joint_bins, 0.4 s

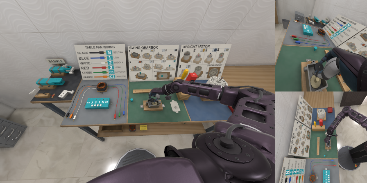R joints 50 73 -76 108 92 -32 -7, 424 -224 912, -13 23 -96, 82 57 2, 13, tips 12 22 105, 12 58 105, 5 38 53, -9 35 47, -18 35 43. Torso joints 736. Base. Head -17 52. Camera 122 -25 1450, 59 -18 -79, -29 -96 0

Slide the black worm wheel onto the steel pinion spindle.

124 125 127 124 128 132 125 0 128 128 128 128 128 128 128 128 128 128 128 128 128 128 128 128 128 128 128 128 128
